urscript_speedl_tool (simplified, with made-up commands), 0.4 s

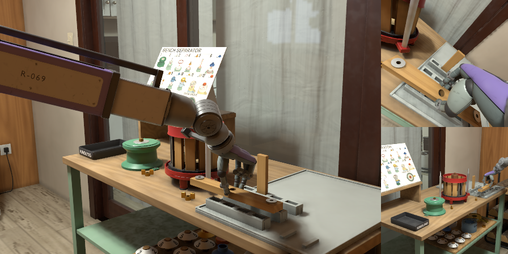R 103 371 1051, -1 100 4, 76 -1 65, 30, tips 14 23 122, 23 68 123, 7 68 123, -8 29 64, -17 31 56. Base. Camera 456, 0 20 98, 100 2 0

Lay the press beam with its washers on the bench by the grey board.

speedl(in_tool([-0.008, -0.003, 0.052, 0.00, 0.01, -0.03]), a=5)
rq_move(213)
set_thumb([0.000, 0.000, 0.000])
set_index([0.000, 0.000, 0.000])
set_middle([0.000, 0.000, 0.000])
set_ring([0.000, 0.000, 0.000])
set_little([0.000, 0.000, 0.000])
set_base([0.000, 0.000, 0.000])
